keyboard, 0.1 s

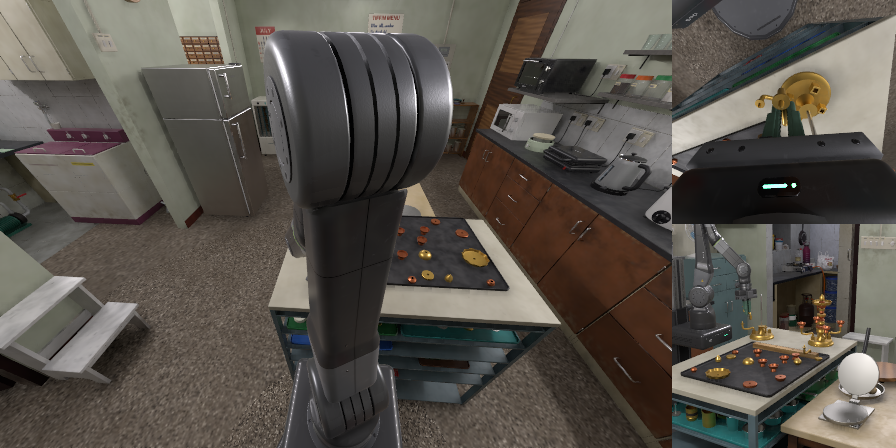R -3 547 425, 6 99 12, -91 1 41, 9. Base. Camera 679, 0 61 79, 100 0 0

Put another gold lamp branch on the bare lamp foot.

> a15 f5 w4 e5 x9
